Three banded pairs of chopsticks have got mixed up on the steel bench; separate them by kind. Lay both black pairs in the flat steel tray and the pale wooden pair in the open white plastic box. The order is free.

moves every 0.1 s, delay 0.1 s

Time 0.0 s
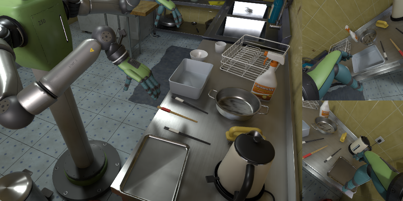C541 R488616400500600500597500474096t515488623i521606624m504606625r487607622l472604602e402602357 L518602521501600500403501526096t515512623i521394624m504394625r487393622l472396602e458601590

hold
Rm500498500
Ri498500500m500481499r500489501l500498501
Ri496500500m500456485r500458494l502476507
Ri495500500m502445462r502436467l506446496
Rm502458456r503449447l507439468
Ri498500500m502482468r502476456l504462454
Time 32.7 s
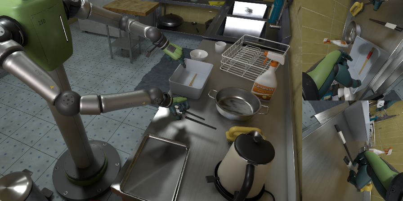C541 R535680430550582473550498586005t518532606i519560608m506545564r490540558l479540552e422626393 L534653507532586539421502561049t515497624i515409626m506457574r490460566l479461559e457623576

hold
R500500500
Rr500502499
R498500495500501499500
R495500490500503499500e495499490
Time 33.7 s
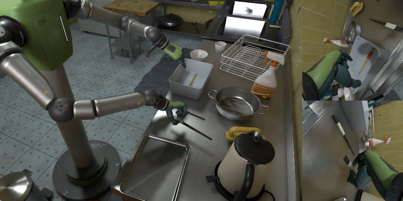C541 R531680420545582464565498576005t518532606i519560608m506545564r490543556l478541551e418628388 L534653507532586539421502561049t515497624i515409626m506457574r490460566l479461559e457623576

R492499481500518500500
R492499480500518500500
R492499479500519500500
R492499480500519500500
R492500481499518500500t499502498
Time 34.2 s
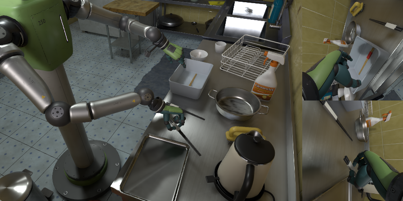C541 R526679407528582450589498545005t518532606i519560608m506545564r490543556l478541551e413633388 L534653507532586539421502561049t515497624i515409626m506457574r490460566l479461559e457623576

R492499480499518500500t500503498i501494497m500500499
R492499480500518500500t499501499i500496498
R492499480500518500500
R492499480499518500500
R492499479499518500500m500500501
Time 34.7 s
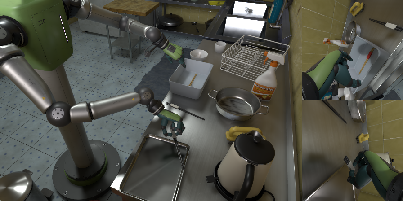C541 R521679396509582444599498512006t518532606i518560608m506545563r490543556l478541551e412636390 L534653507532586539421502561049t515497624i515409626m506457574r490460566l479461559e457623576

R492500479500518500500
R493501479500518500500e507496504
R493502479500518500500
R492506477500518500500
R491511477500516500500
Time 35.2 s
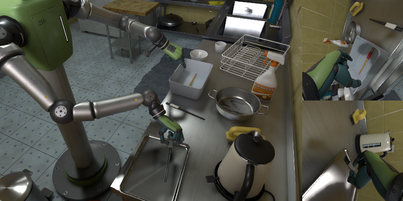C541 R516680384489582444598498478006t518532606i518560608m506545564r490543556l478541551e415635392 L534653507532586539421502561049t515497624i515409626m506457574r490460566l479461559e457623576

R493517482499510500500
R495521489
R497518494
R499512498500500500500
R500507500
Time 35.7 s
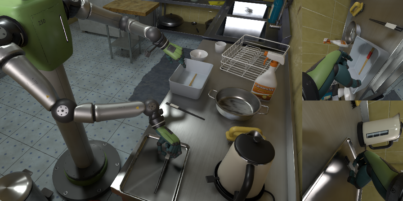C541 R513688377482582445594498466006t518532606i518560608m506545564r490543556l478541551e415636395 L534653507532586539421502561049t515497624i515409626m506457574r490460566l479461559e457623576

R501504501
hold
hold
Ri501495497
hold
Ri501496498
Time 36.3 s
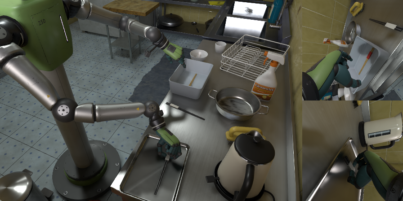C541 R513690377482582445594498466006t517532606i518560608m506545564r490543556l478541551e416636396 L534653507532586539421502561049t515497624i515409626m506457574r490460566l479461559e457623576

Rt500501500i500499500
R500499500t500499500i500501500
Rt500498500i500502500
R500498500t500497500i500502500
R500493500t500497500i500502500
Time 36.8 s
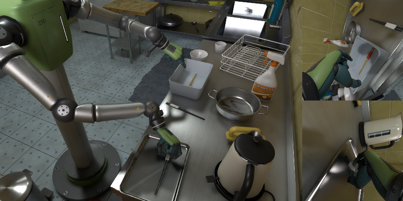C541 R513690377482582445594498466007t517531606i518561608m506545564r490543556l478541551e416636396 L534653507532586539421502561049t515497624i515409626m506457574r490460566l479461559e457623576

R500486501t499495500i499507500m500500502r500499501l500499501
R502477509500499500500t499493501i498509499m500499505r500498504l500499504
R504472519501497501500t500495500m500499507l500499503
R506478528501491501500t500498500i500504500m500499507r500498504l501499506
R506489533502486501500i500501500m500500505r500499505e498500498
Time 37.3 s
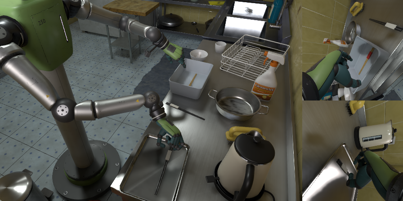C541 R514679383484582445595498470020t517523607i517571607m506544570r490541560l478540555e416635394 L534653507532586539421502561049t515497624i515409626m506457574r490460566l479461559e457623576

R506497535503483501500m500500503l501499504e497501498
R507499535503482501500r500501503l500500502
R507501535502482501500m500500501r500500502
R507502535503482501500
R506502535503481501500
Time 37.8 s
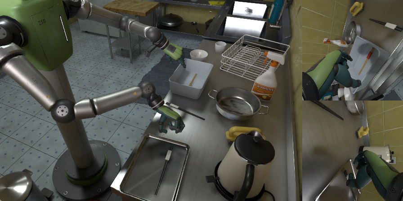C541 R518678402500584446600501502019t517523606i517571607m506544574r490540565l479539559e415636394 L534653507532586539421502561049t515497624i515409626m506457574r490460566l479461559e457623576

R506501533503482500500
R507501534503482500500
R507501534503481501500
R507500533503482501500
R507500533503482501500e506494502
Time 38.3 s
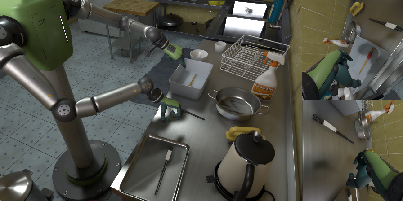C541 R522678421517587454593501536019t517523606i517571607m506544574r490540566l479539559e415637396 L534653507532586539421502561049t515497624i515409626m506457574r490460566l479461559e457623576

R507501534503482501500
R507501532503482501500
R507501533503482501500
R507501533503482500500
R507502533503482500500
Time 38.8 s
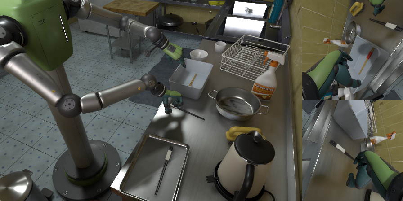C541 R525679440529589466576500566019t517523606i517571607m506544574r490540566l479539559e420634399 L534653507532586539421502561049t515497624i515409626m506457574r490460566l479461559e457623576

R507504533503483501500
R507509531502488501500
R506512525501493500500
R503512515
R501511505500499500500
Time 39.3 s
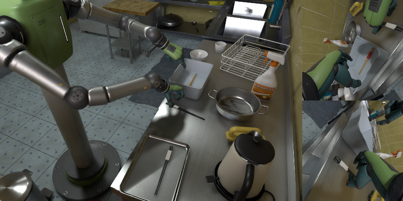C541 R529683456535591476558498581019t517523606i517571607m506544574r490540566l479539559e425631408 L534653507532586539421502561049t515497624i515409626m506457574r490460566l479461559e457623576

R500507500
hold
hold
hold
R499506500t501505500i501495500
R498513501
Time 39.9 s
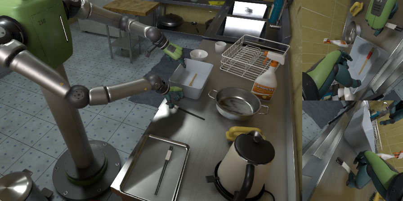C541 R529685457535591477558498581019t517523606i517571607m506544574r490540566l479539559e425632410 L534653507532586539421502561049t515497624i515409626m506457574r490460566l479461559e457623576

R498514501i500495500
R499511501t500502500i500495500
R500507501i500495500
R500504500t500502500i501495500
Rt500503500i501495500
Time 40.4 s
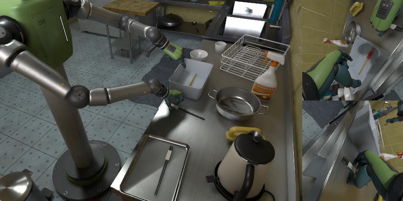C541 R528691457535591477558498581011t518528606i518564608m506544574r490540566l479539559e424633412 L534653507532586539421502561049t515497624i515409626m506457574r490460566l479461559e457623576

Rt500504500i500495500
Rt500504500i500496500
Rt500501499i500499499
R500502499t501504497i501496497m500500498r500501498l500500498
Rt501507496i501492496m500500497r500500497
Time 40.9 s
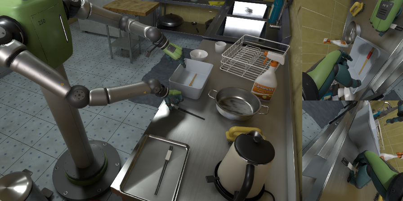C541 R528691457535591477558498581006t517531607i518560608m506544574r490540566l479539559e424633412 L534653507532586539421502561049t515497624i515409626m506457574r490460566l479461559e457623576

Rt501507497m500500497l501500497
Rt501508497i502490496m500500497r500500497
R500499499m500500497r500500497l501501498
R500496499m500500497l501500498
R500491500t500506497i501492496m500500497r500500497l500500498
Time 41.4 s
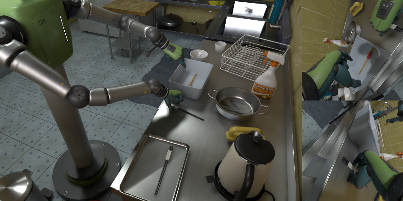C541 R528691457535591477558498581005t518532606i519560608m506544570r491540562l479540556e424633412 L534653507532586539421502561049t515497624i515409626m506457574r490460566l479461559e457623576

R500485501t499503498i500494497m500500497l500500498
R501481500i500495497m500500497r500501497l500500498
R500480500m500500497l500501498
R500484500m500501498
R500490500t500502498r499501499
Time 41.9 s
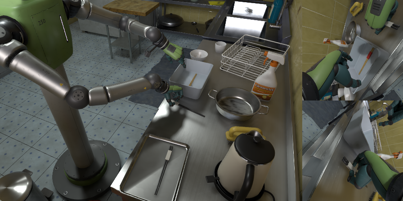C541 R528683457535591477558498581005t518532606i518560608m506544565r491541558l479540553e425632409 L534653507532586539421502561049t515497624i515409626m506457574r490460566l479461559e457623576

R500495500
hold
hold
hold
R499500495
R496500489500501500500
